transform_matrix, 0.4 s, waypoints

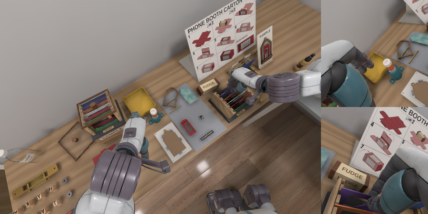R 677 42 114, 11 5 -99, 97 22 12, 0, tips 22 48 153, 25 65 155, 9 56 78. L 470 475 240, 0 0 -100, -100 0 0, 119, tips 21 14 152, 30 -130 154, 6 -130 154. Base. Camera 346 375 790, 39 4 -92, -13 -99 -10
right matrix: -0.223 0.969 0.108 0.677 0.975 0.218 0.050 0.042 0.025 0.117 -0.993 0.114; gripper: 0.000; thumb: 0.022 0.048 0.153; index: 0.025 0.065 0.155; middle: 0.009 0.056 0.078
left matrix: -0.001 -1.000 0.000 0.470 -1.000 0.001 0.000 0.475 0.000 0.000 -1.000 0.240; gripper: 0.119; thumb: 0.021 0.014 0.152; index: 0.030 -0.130 0.154; middle: 0.006 -0.130 0.154
base: 0.000 0.000 0.000

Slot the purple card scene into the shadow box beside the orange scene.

right matrix: -0.223 0.969 0.104 0.677 0.974 0.218 0.056 0.042 0.032 0.113 -0.993 0.103; thumb: 0.023 0.058 0.150; index: 0.027 0.055 0.151
left matrix: -0.001 -1.000 0.000 0.469 -1.000 0.001 -0.001 0.475 0.001 0.000 -1.000 0.240
